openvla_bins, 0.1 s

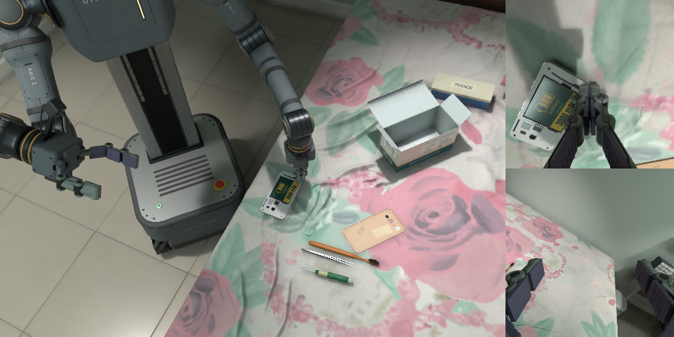R -220 14 808, 93 31 -18, -31 41 -86, 106. L 139 18 1408, 11 57 82, 99 -17 -1, 0. Camera 1204, -11 -57 -82

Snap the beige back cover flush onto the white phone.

128 128 128 128 128 128 255 128 128 128 123 102 91 3
